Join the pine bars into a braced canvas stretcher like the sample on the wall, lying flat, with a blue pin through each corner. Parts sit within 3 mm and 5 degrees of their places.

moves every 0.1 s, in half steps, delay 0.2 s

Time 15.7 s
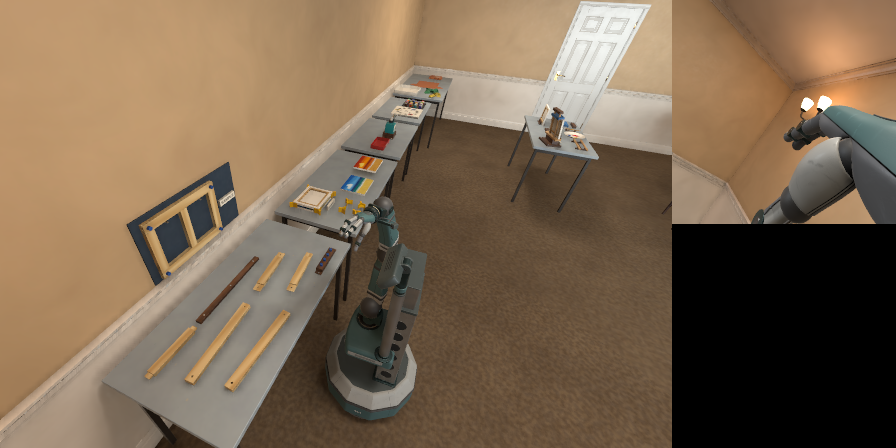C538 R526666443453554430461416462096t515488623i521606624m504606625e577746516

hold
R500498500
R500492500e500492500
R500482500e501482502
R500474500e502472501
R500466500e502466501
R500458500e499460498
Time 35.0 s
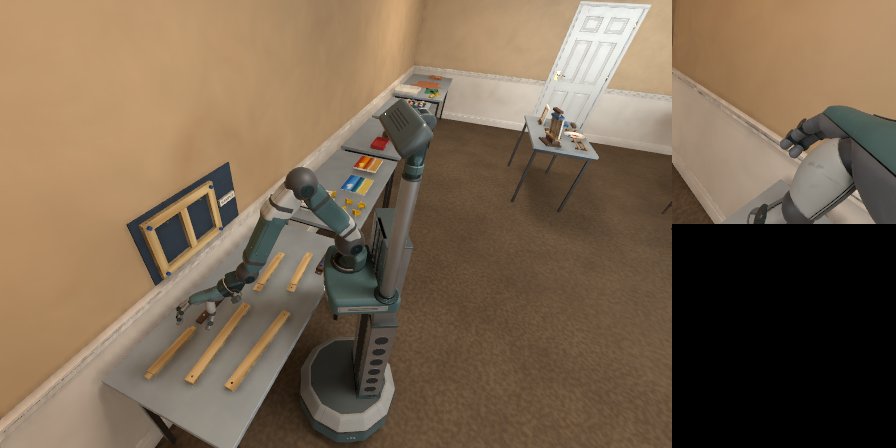C538 R402727400473583452404470502067t515508624i521591626m504589625e481618447

R552608569498516484500t500502500i500499500
R560606567498516484500t500499500i500501500
R568600564498514484500t500499500i500498500m500498500
R575594560498514484500t499500500i500496500m500497500
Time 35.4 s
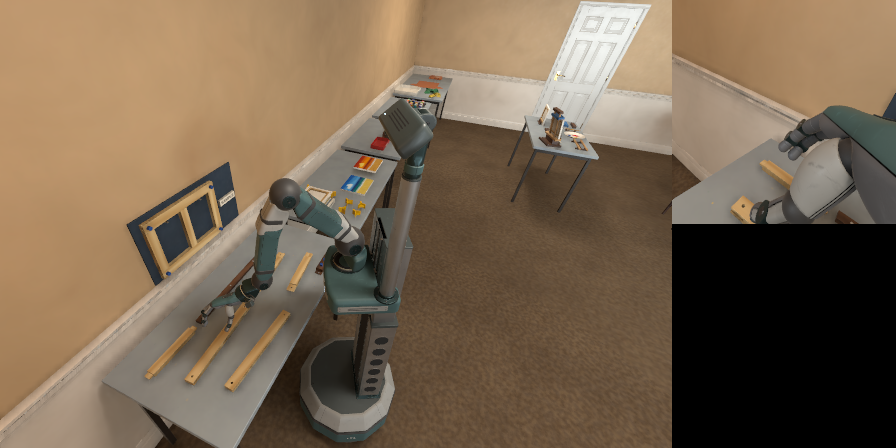C538 R412751415477585453403481514063t515509625i521588626m504588625e469629446

R581588554498514484500t500504500i500498500m500499500
R584586548496512485500t500501500i500498500m500498500
R570588537496510487500t500504500i500498500
R553590527499508490500t500499500i500501500m499500500
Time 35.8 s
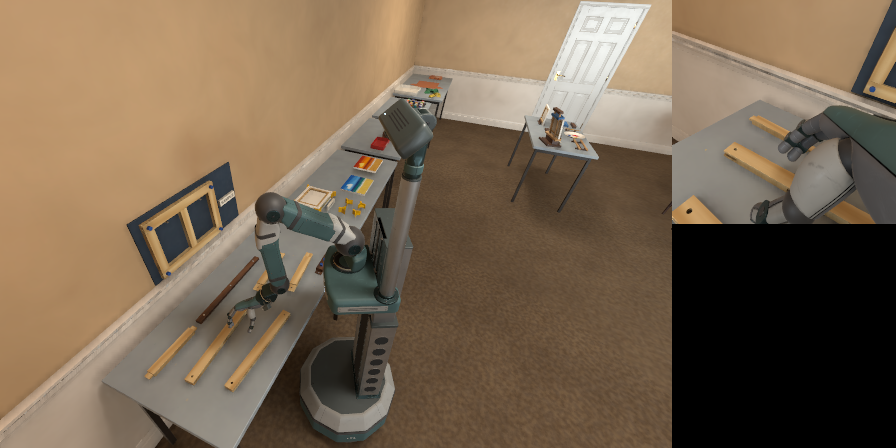C538 R428770427482586453403493524060t515510625i521585626m504585625e457643445

R534586518500504494500i500499500m500499500
R520582511499502496500
R510574506499502498500i500499500
R503562503
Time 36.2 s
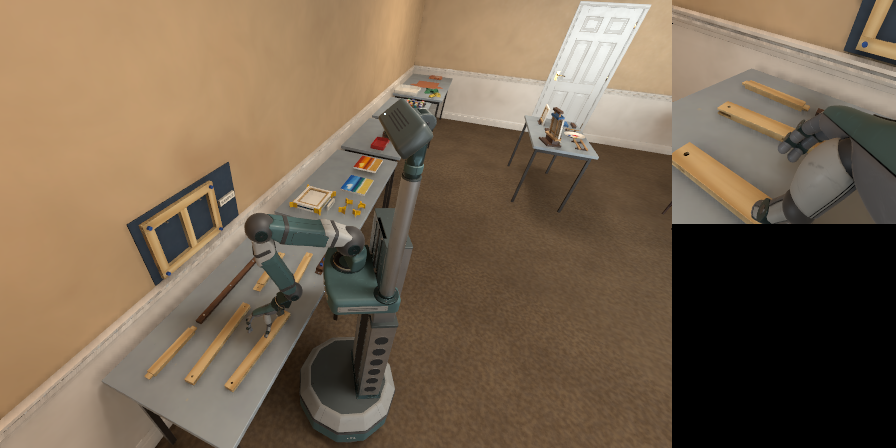C538 R439789432485587452404499528059t515510625i521584626m504584625e448664444

R498536501
R498512501
hold
R501500502
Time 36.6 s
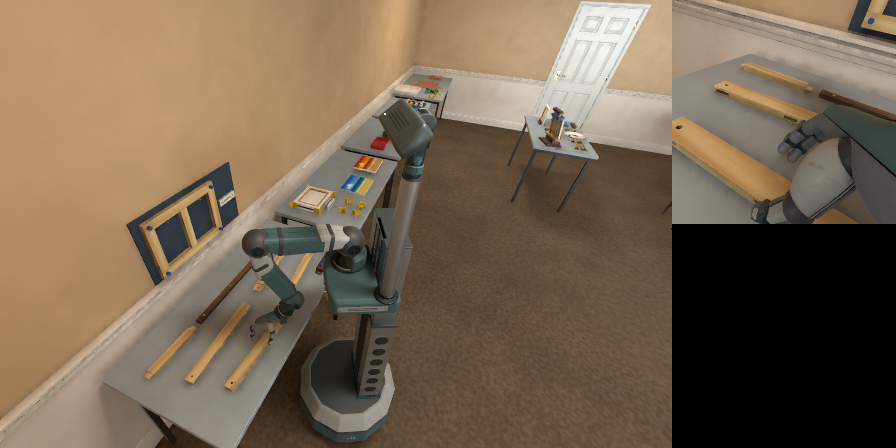C538 R439800432485586452404500529058t515510625i521584626m504584625e446673443

R500502500
R496512501
R492524502502500499500
R490534503
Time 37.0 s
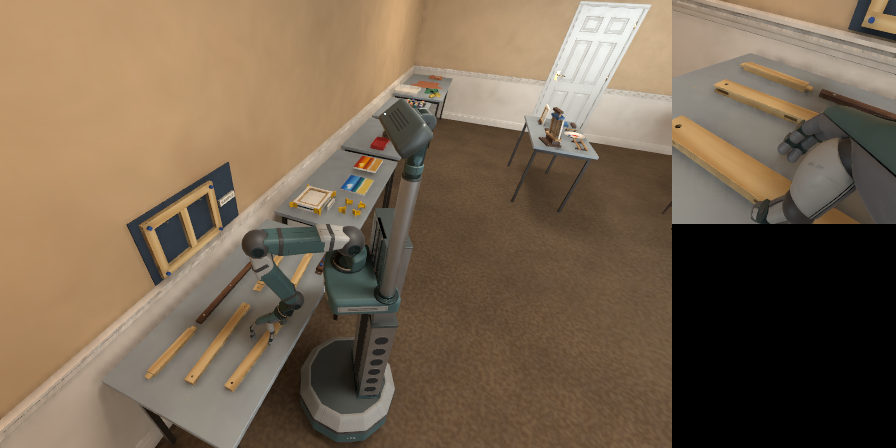C538 R439801432485587452404500529058t515510625i521584626m504584625e446674444

R488536503502500499500
R490534503
R492530502502500499500
R494518502
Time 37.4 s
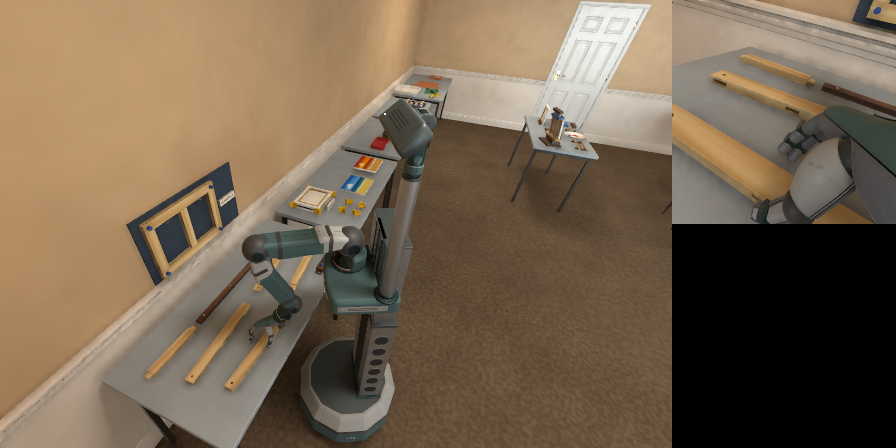C538 R437808433486587453404500529058t515510625i521584626m504584625e445680444

hold
hold
hold
R500502500
R500506500
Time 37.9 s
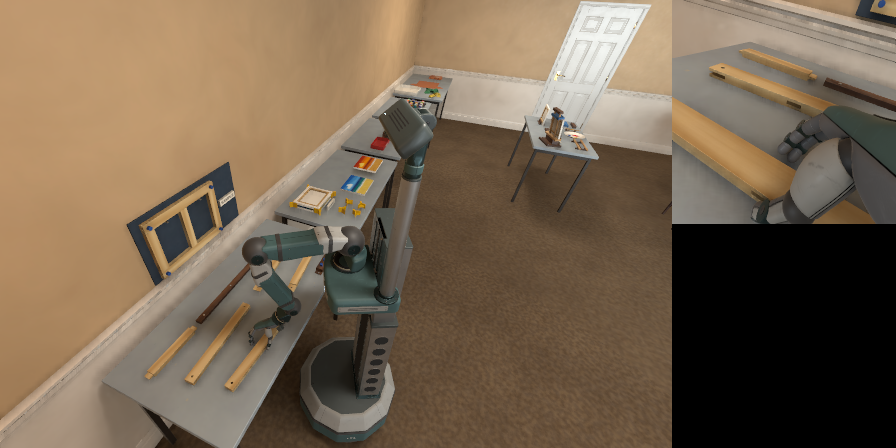C538 R436811433486588454404500529058t515510625i521584626m504584625e445682444

R500510500
R500510500
R501512502
R500500500500500500500m499501501
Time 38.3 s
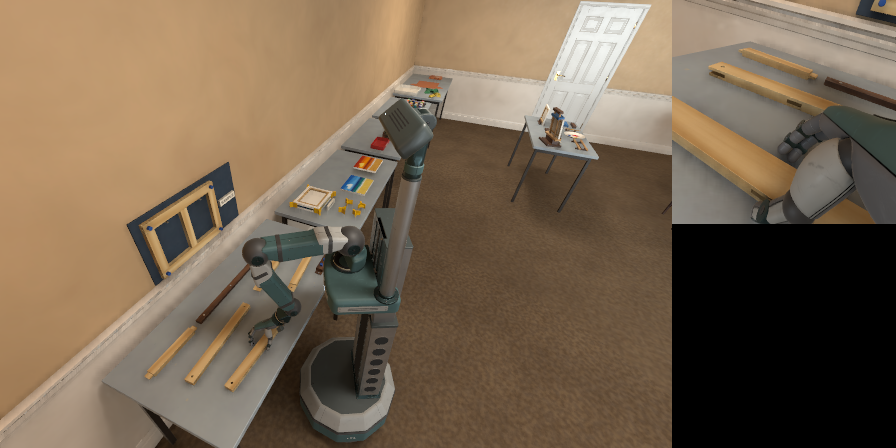C538 R436812433486587454404499529058t515510625i521584626m505583625e445684444

R502498499499500498500
R501500498m498502501
hold
hold
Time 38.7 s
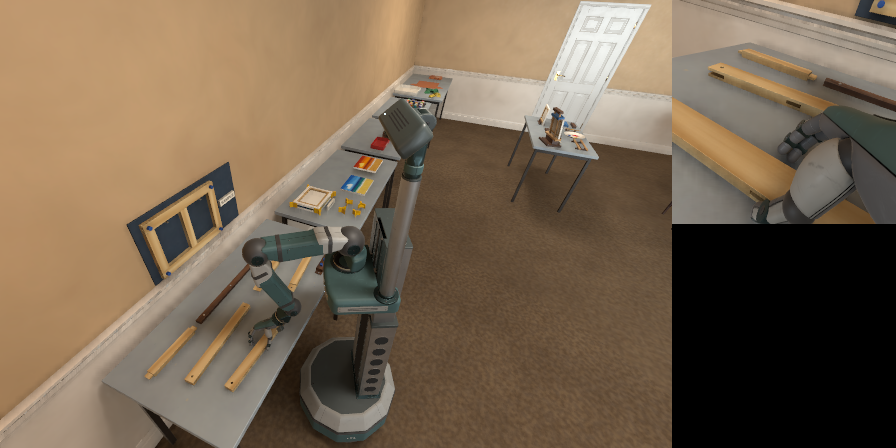C538 R436811433485587454404499529058t515510625i521584626m504584625e445684445

hold
R502500499t500502500i500498500m500498500
R502498499501500496500t500505500i500495500m500495500
R502498499
R501498498t500504500i500495500m500495500
Rt500504500i500495500m500495500
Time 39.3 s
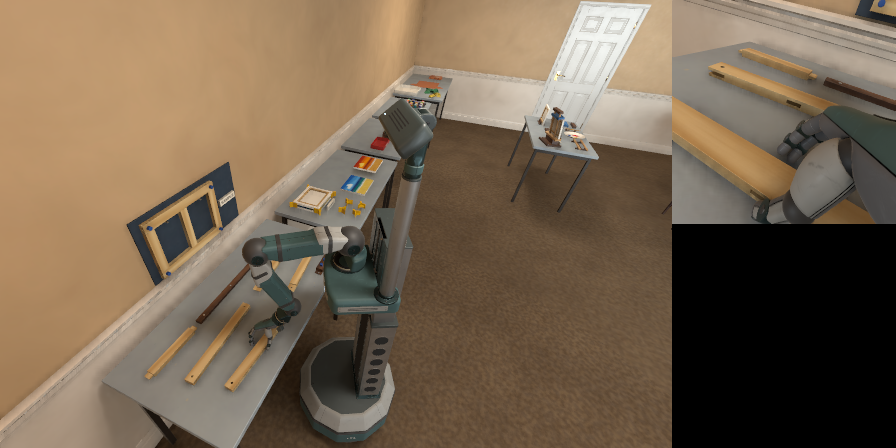C538 R436811433487588454404501529053t515513625i521580626m504581625e445682444

Rt500504500i500494500m500495500
Rt500499500i500494500m500495500
Ri500494500m500495500
Ri500499500m500495500
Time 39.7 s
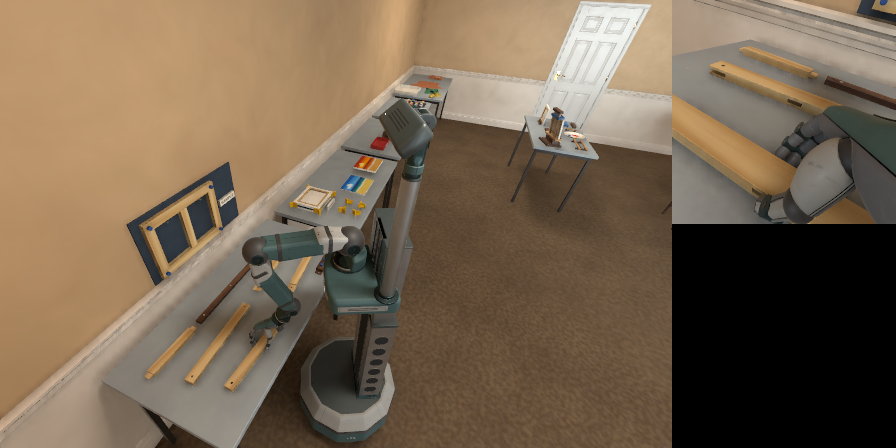C538 R436811433487588454404501529043t515517625i521574626m504575625e445682444

Rm500495500
Rm500495500
Rm500495500
Rt501514498i500491498m500497498
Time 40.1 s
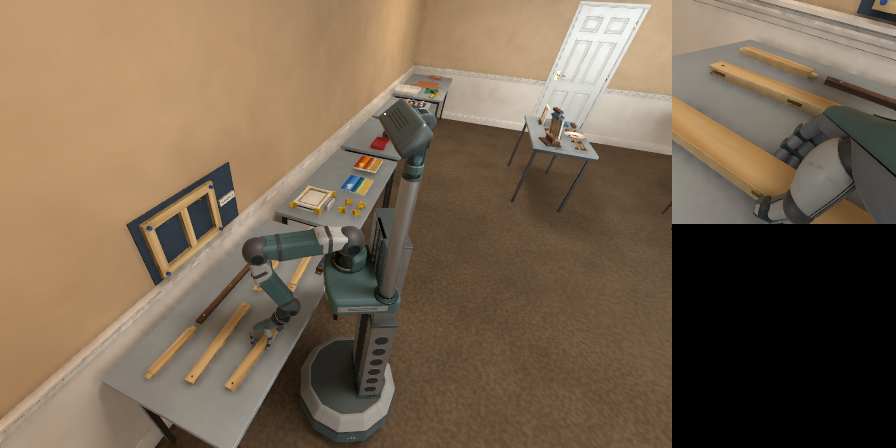C538 R436811433487588454404501529041t515514625i521572626m504569626e445682444

Rt502527495i500483496m500494497
Rt503535491i500479494m500490496
hold
Rt502534490i499478493m501487496
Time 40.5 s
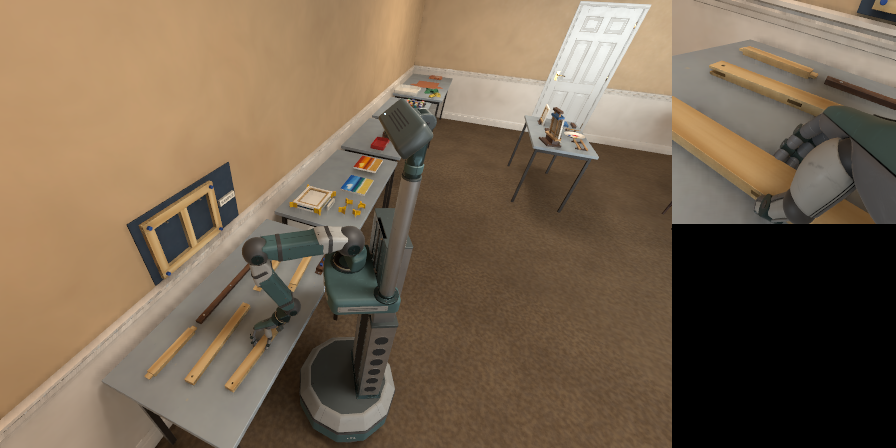C538 R436811433487588454404501529037t515517624i521569625m504568625e445682444

R500494500
R500468500
R500438500
R500410500
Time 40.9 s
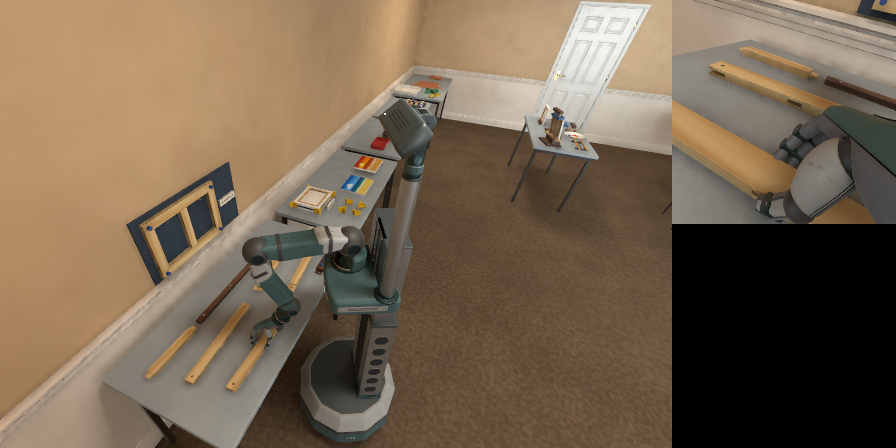C538 R436810433487588454404501529036t514517624i522569625m505568626e445680444

R500394500
R500386500506494498500
R503392503515486496500
R508414506530472490500
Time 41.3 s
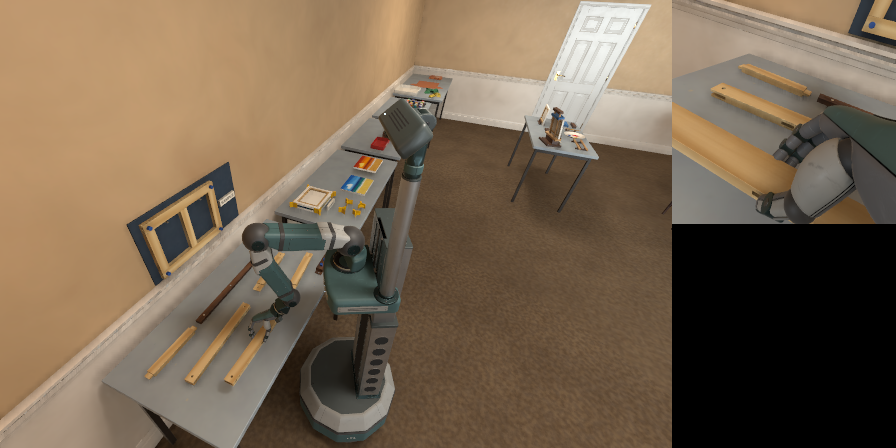C538 R436791433487588454404501528036t514518624i522569625m505568626e450657446

R513442509541458484500t505533490m500486495
R515468510547448481500
R516488512546442479500
R516498512542440480500
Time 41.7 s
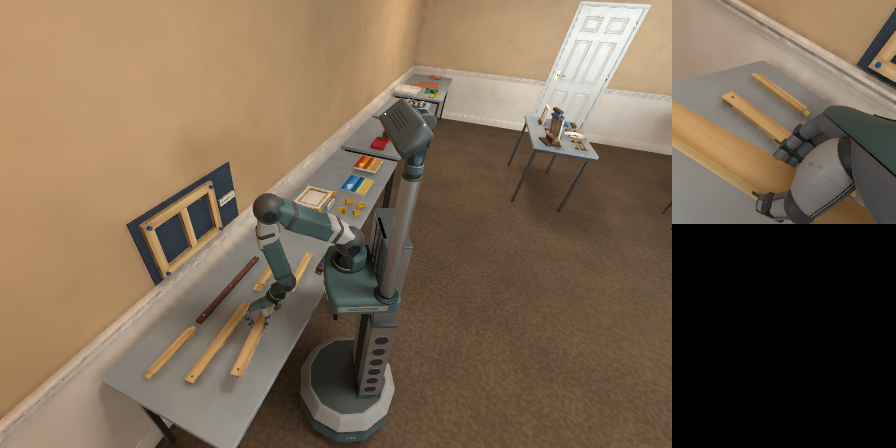C538 R439775436503597475400505506036t515517624i522569625m504568626e463634450

R516500512538438479500
R518500512535436478500
R518500512531436477500
R518500514529434477500
